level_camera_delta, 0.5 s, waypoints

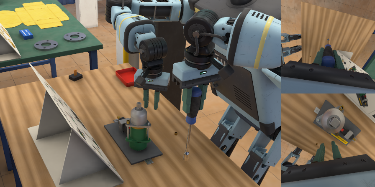R 50 702 1096, 0 100 -1, -97 0 25, 23. L 142 515 802, -1 100 0, -90 -1 -44, 29. Base. Camera 849, 1 51 86, 100 -2 0

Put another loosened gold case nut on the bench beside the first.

R460485488501477500500 L500500500500500500471
